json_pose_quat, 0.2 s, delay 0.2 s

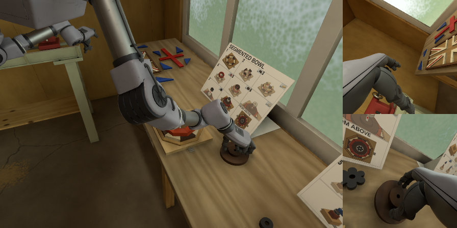R 242 -604 811, 0 0 -100, 41 -91 0, 70, tips 15 5 124, 24 90 125, 5 89 125, -11 40 66, -27 38 59. L 398 338 1004, 37 52 -77, -87 -11 -48, 96, tips 15 12 123, 26 -105 124, 5 -106 125, -16 -106 122, -40 -102 103. Base. Camera -364 -681 1461, 65 41 -64, 53 -85 -1
{"right": {"position": [0.242, -0.604, 0.811], "rotation": [0.001, 0.978, 0.208, -0.001], "gripper": 0.070, "thumb": [0.015, 0.005, 0.124], "index": [0.024, 0.090, 0.125], "middle": [0.005, 0.089, 0.125], "ring": [-0.011, 0.040, 0.066], "little": [-0.027, 0.038, 0.059]}, "left": {"position": [0.398, 0.338, 1.004], "rotation": [0.336, -0.744, 0.578, 0.015], "gripper": 0.096, "thumb": [0.015, 0.012, 0.123], "index": [0.026, -0.105, 0.124], "middle": [0.005, -0.106, 0.125], "ring": [-0.016, -0.106, 0.122], "little": [-0.040, -0.102, 0.103]}, "base": [0.000, 0.000, 0.000]}

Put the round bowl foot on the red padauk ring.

{"right": {"rotation": [0.002, 0.978, 0.208, 0.000], "gripper": 0.055, "thumb": [0.015, 0.015, 0.124], "index": [0.023, 0.082, 0.125], "middle": [0.005, 0.082, 0.125]}}
